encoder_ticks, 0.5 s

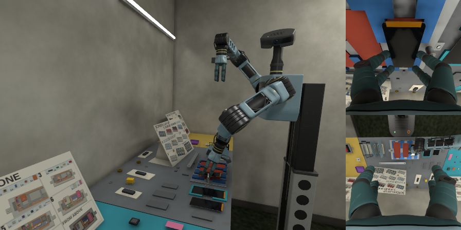R joints 140 10 -95 83 138 -99 -15, 347 30 573, 0 0 -100, 0 100 0, 112, tips 19 -66 131, 19 66 131, -19 66 131, -19 -66 131. L joints 59 42 -110 113 27 -65 4, 379 136 45, 35 0 -94, 0 100 0, 52, tips 18 34 131, 19 -34 131, -19 -28 130, -19 28 130. Torso joints 831. Base. Camera 264 1170 521, 30 -94 -15, -95 -31 2
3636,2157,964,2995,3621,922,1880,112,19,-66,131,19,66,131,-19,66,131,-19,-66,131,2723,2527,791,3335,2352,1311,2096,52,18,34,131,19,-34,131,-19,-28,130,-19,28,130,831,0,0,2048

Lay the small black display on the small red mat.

3635,2157,964,2995,3621,922,1880,112,19,-66,131,19,66,131,-19,66,131,-19,-66,131,2706,2530,785,3330,2301,1320,2119,38,18,32,131,19,-30,131,-19,-28,131,-19,28,131,831,0,0,2048
